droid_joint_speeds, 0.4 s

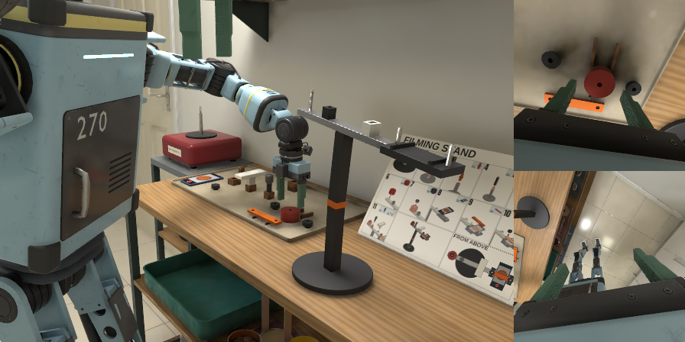R joints 122 44 -74 104 -64 115 -111, 373 -216 495, 0 0 -100, 0 -100 0, 110. L joints 77 73 -94 101 78 -66 81, 382 446 67, 0 0 -100, 77 -63 0, 75. Torso joints 511. Base. Camera 556 -756 498, -21 94 -27, 97 22 0

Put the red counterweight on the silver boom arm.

[0.00, 0.00, 0.00, 0.00, 0.00, 0.00, 0.00, 0.00, -0.04, -0.02, -0.01, -0.03, -0.02, 0.05, 0.00, 0.32, 0.000, 0.000, 0.000, 0.000]
